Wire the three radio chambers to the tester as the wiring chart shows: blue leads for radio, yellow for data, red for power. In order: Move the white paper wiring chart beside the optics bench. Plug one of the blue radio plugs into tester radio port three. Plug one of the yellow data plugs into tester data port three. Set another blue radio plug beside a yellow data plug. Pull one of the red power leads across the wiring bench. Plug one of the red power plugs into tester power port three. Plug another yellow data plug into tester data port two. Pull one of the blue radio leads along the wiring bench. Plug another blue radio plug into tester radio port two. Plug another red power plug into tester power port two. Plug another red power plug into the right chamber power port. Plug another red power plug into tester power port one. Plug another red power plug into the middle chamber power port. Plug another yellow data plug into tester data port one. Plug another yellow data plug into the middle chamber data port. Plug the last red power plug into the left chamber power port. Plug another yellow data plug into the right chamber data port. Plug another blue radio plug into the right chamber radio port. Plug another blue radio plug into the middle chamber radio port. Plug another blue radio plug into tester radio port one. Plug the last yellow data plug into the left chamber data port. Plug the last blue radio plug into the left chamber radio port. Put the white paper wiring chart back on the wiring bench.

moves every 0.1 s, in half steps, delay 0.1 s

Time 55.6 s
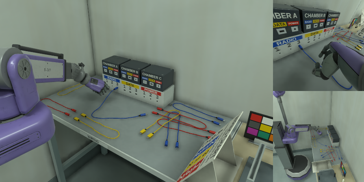C527 R450648536505588547599501488007t517530604i518566605m507537586r492531578l482532570e417595489

B513429499
B513429499
B512431500
B512435500
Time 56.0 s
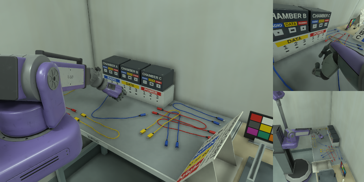C527 R478648517505588547599501487007t517530604i518566605m507537586r492531578l482532570e442595472

B511439500
B510444500
B509450500
B508459500
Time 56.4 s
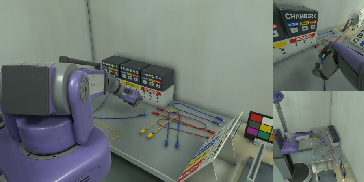C527 R497648504505588547599501487007t517530604i518566605m507537586r492531578l482532570e462595458

B506467500
B504476500
B503486500
hold
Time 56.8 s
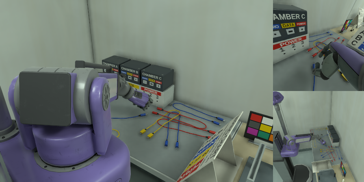C527 R504648499505588547599501487007t517530604i518566605m507537586r492531578l482532570e471595452

hold
hold
hold
hold
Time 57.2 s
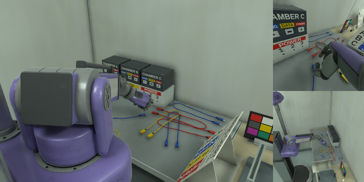C527 R504648499505588547599501487007t517530604i518566605m507537586r492531578l482532570e471595452

R479496496500494500500
R452494494497488501500
R419490490496482502500
R397488487494476501500
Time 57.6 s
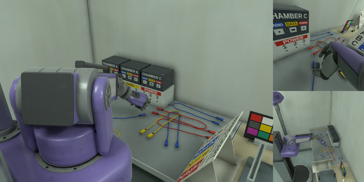C527 R496647498502589546600501494007t517530604i518566605m507537586r492531578l482532570e465594450

R385488487494474501500
R378490487494470501500
R380494489493470503500
R378494487493468503500
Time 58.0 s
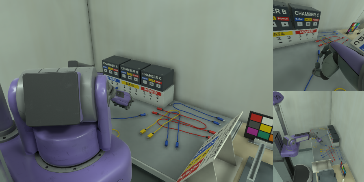C527 R473645496493590542599502512007t517530604i518566605m507537586r492531578l482532570e451591445

R381496487494468501500
R379498486494466501500
R381504487494466501500
R381508487496462502500
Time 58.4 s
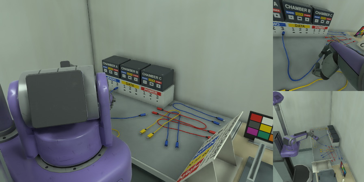C527 R449645494485592536595502533007t517530604i518566605m507537586r492531578l482532570e437590440

R384516486496458502500
R387526484498452503500
R409534483502450504500
R430538484504452505500
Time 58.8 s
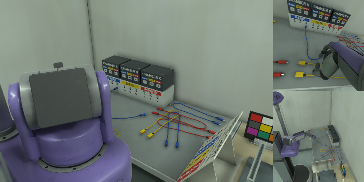C527 R428650491475592530581503559007t517530604i518566605m507537586r492531578l482532570e428594436

R458532488504462505500
R475524494503470507500
R490514496501482506500
R497508498502490504500
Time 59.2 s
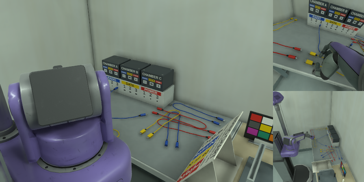C527 R421655489467591525567504574007t517530604i518566605m507537586r492531578l482532570e429598433

hold
R501502498500498500500
hold
hold
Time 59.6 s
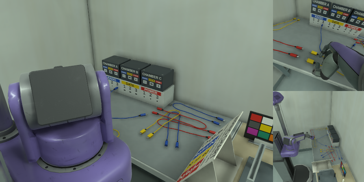C527 R421656489466591525566504575007t517530604i518566605m507537586r492531578l482532570e430599433

hold
R492518514502494501500
R483536527502488501500
R481546526500488500500
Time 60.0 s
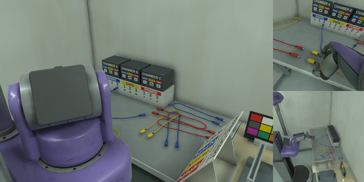C527 R419659492465590524563503578007t517530604i518566605m507537586r492531578l482532570e429602435

R488538516
R492532505
R497526501t500502500i500498500
R500518500t500505500i500495499
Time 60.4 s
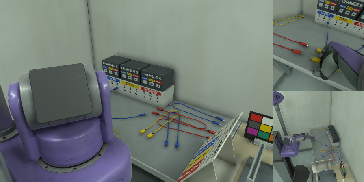C527 R417667494465591523561504579006t517530604i518565605m507537586r492531578l482532570e428608438

R502508501
R501506498i500496500
Rt500498500i500501501
Rt500501499i500498500m500499499r500500498l501500499
Rt500505498i501495498m500498496r500499496l501499496
Rt500507497i501493497l502499496
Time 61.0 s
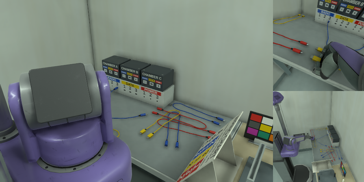C527 R417667494465591523561503579000t518533603i519561603m507536585r492531577l482532569e428609438

Rm500498496r500499496l502499496
Rt500508497i501492497m500498496r500499496l502500496
Rm500499496r500499496l501499496
R500496500m500499496r500499496l501499496
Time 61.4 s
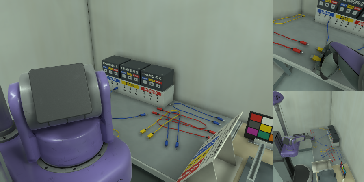C527 R417667494465591523561503579000t518534603i519560603m507533580r492530573l484531564e428609438

R500490500m500499496r500499496l500499496
R500482500m500499496r500499496
R503476499t500505497i501494497m500499496r500499496
R503470499t500502498i501497499m500499496r500499496l500501499
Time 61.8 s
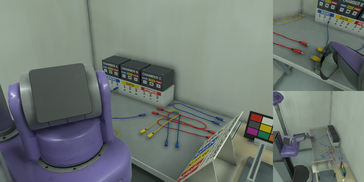C527 R417665494465591523561504579000t518535604i519560604m507532575r492529568l484530559e428607438

R503466499m500500497r500500497
R501468498
R501474498i500495498
R501486498
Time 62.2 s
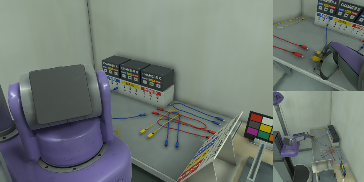C527 R417659494465591523561504579000t518535604i519561604m507532572r492528566l483531558e428602437

hold
hold
hold
R504486500501508503500
R510472504499518502500
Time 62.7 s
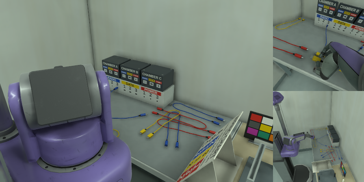C527 R417658494465591523561504579000t518534604i518561605m507532572r492528566l483531558e428601437

R522454509499530502500
R534444517500538500500
R551440527500546500500t500503498i501494497r499501498
R565444536500550500500t500504498i501493496m500500499
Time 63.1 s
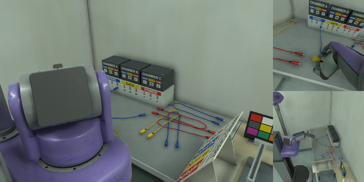C527 R423648497470590531578505562000t518534604i518561604m507532572r492529566l483531558e427593440

R575456542499554502500t500505497r500501497
R582468546500552500500t500506497i501492496m500500499l501500500
R587480550500552500500t501507496i502492495r500500498
R590490552500552500500i502491495m500500499
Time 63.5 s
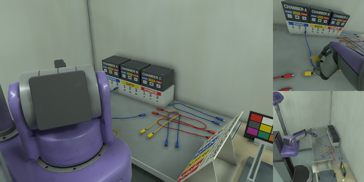C527 R437642505480590538593506536000t517534604i519560604m507532571r492529564l483531557e430588452

R594500554502552501500
R592508553502550501500
R591518555500550500500
R591526555500550500500
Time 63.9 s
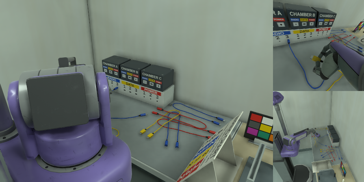C527 R455642515492590543600507503000t518534604i519560604m507532570r492529564l483531557e437589468

R587534557501548498500
R585540556501548498500
R580544557500548500500
R577548555500546500500
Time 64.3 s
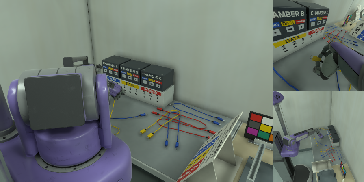C527 R472649526506590543595507471000t518534604i519560604m507532570r492529564l483531557e445597488

R567542551500542500500
R555534544500538500500
R538522533502530501500
R526514523502522501500
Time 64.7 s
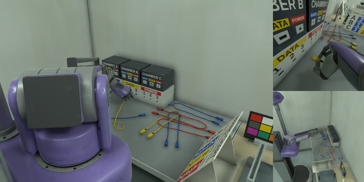C527 R484657535517590540584508446000t518535604i519560604m507532570r492529564l483531557e452604505

R515504514501512498500
R509500508501506498500t500504497i501494497
Rt500502498i500497498
Rm500500501l500500501
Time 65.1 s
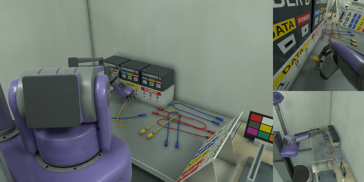C527 R487659538521590539579508440000t518534604i519560604m507532570r492529564l483531557e454605509

Rm500500502l500500502
Ri501495498r499500499
hold
hold
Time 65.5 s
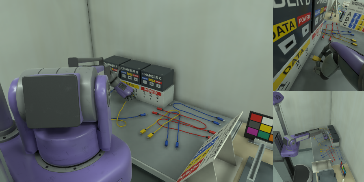C527 R487659538521590539579508440000t518535604i519561604m507532572r492529564l483531557e454605509

hold
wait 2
R508498505497500501500
R514498511496500500500
R515498514
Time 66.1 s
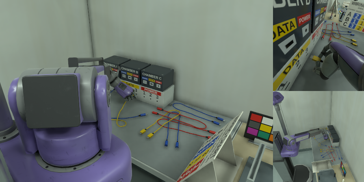C527 R488659539521590538579507440000t518535604i519561604m507532572r492529565l482531558e455605511

R510498511
R507498507
R507498504
R503498502
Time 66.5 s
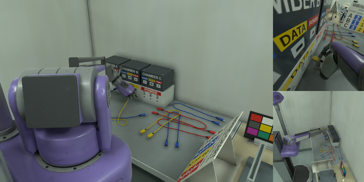C527 R490659541521590537579507440000t518535604i519561604m507532572r492529565l482531558e456605513

R503498502
Rt500502499
Rt500503499i501494497
Rt500504498i501493496m500500499l501500500
